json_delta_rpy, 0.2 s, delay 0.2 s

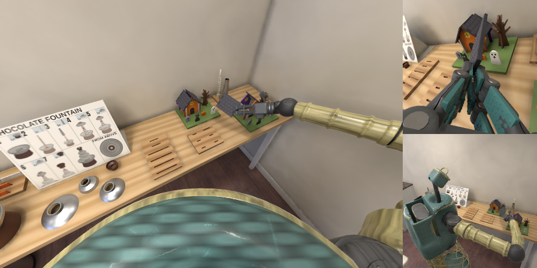R 719 -216 159, 35 85 -38, 60 -52 -61, 5. Base. Head -1 51. Camera 126 -2 696, 63 -1 -78, -2 -100 0

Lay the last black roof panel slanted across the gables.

{"arm": {"position": {"x": 15.8, "y": -36.7, "z": 0.1}, "rotation": {"roll": 1.0, "pitch": 3.1, "yaw": -5.5}, "grip": 0.00}}
